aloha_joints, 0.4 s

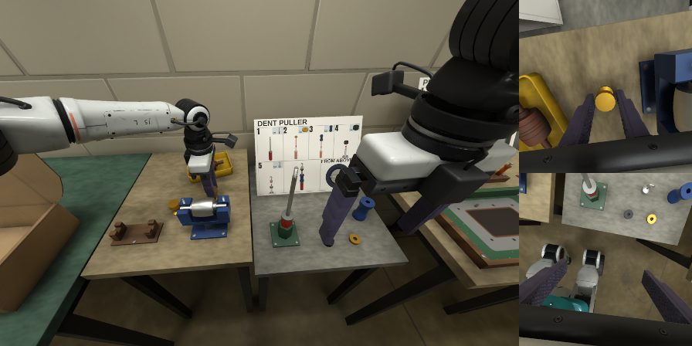R joints 117 56 -83 134 -59 100 -99, 280 -200 213, 0 0 -100, 0 -100 0, 128. L joints 101 15 -115 69 -72 74 137, 553 96 35, 0 0 -100, -100 4 0, 37. Torso joints 321. Base. Camera 152 -10 475, 73 -9 -68, -12 -99 0
[1.756, 0.261, -2.003, 1.209, -1.255, 1.284, 2.393, 0.29, 2.034, 0.981, -1.455, 2.337, -1.031, 1.739, -1.723, 1.00, 0.321, 0.000, 0.000, 0.000]

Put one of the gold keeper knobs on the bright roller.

[1.776, 0.263, -1.994, 1.214, -1.245, 1.303, 2.395, 0.14, 2.035, 0.982, -1.455, 2.338, -1.031, 1.739, -1.723, 1.00, 0.321, 0.000, 0.000, 0.000]
